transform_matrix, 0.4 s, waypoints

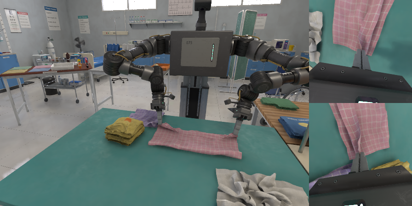R 409 -188 823, 48 16 -86, 88 -11 46, 2. L 438 196 822, 44 -24 -86, -89 2 -46, 2. Base. Camera 1242 -55 1277, -91 -18 -37, -19 98 0
right matrix: 0.023 0.879 0.476 0.409 0.980 -0.115 0.164 -0.188 0.199 0.463 -0.864 0.823; gripper: 0.002
left matrix: -0.128 -0.887 0.443 0.438 -0.971 0.022 -0.236 0.196 0.200 -0.460 -0.865 0.822; gripper: 0.002
base: 0.000 0.000 0.000

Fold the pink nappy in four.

right matrix: 0.024 0.879 0.477 0.417 0.980 -0.115 0.163 -0.189 0.198 0.463 -0.864 0.810; gripper: 0.001
left matrix: -0.128 -0.887 0.443 0.446 -0.972 0.022 -0.235 0.195 0.199 -0.461 -0.865 0.810; gripper: 0.000
